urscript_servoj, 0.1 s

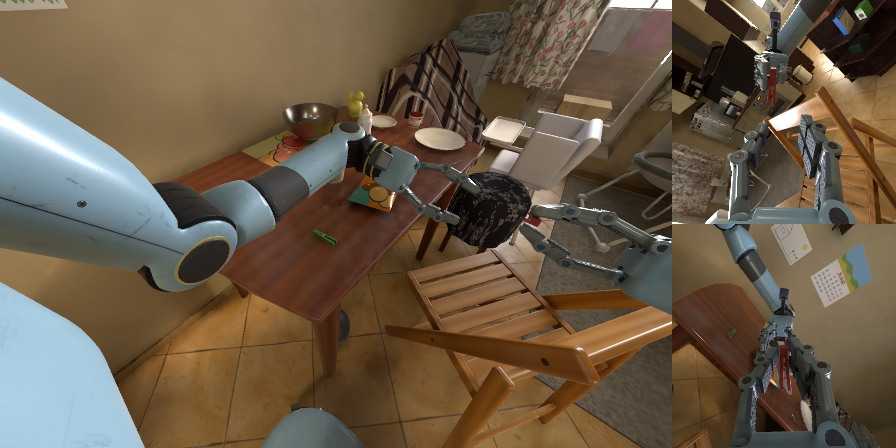R joints 16 -2 78 89 -90 33, 463 0 252, 0 100 1, 50 -1 87, 14. L joints 19 9 73 90 -88 36, 492 87 214, 8 -99 -15, -57 8 -82, 41. Torso joints 533. Camera 134 53 464, 54 46 -71, 65 -76 0
servoj([0.2846, -0.0272, 1.3545, 1.5549, -1.5669, 0.5773]) # right
rq_move(221) # right
servoj([0.3251, 0.1553, 1.2783, 1.5664, -1.5389, 0.6269]) # left
rq_move(154) # left
set_torso([0.533])

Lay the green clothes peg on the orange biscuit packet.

servoj([0.3005, -0.0328, 1.3377, 1.5480, -1.5647, 0.6330]) # right
rq_move(255) # right
servoj([0.2712, 0.2046, 1.3873, 1.4765, -1.4907, 0.7746]) # left
rq_move(151) # left
